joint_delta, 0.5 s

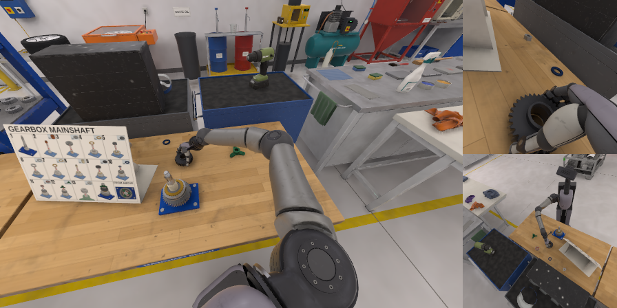R joints 90 43 68 72 -72 -28 22, 637 -133 20, -6 41 -91, 99 11 -1, 75, tips 14 -1 106, 17 87 104, 2 87 105, -11 86 103. Torso joints 773. Base. Head -35 48. Camera 116 -47 585, 55 -38 -74, -58 -82 0

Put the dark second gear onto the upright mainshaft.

R599541485594460447590486t500560485i499467501m503472497r501493501 T501 E501500
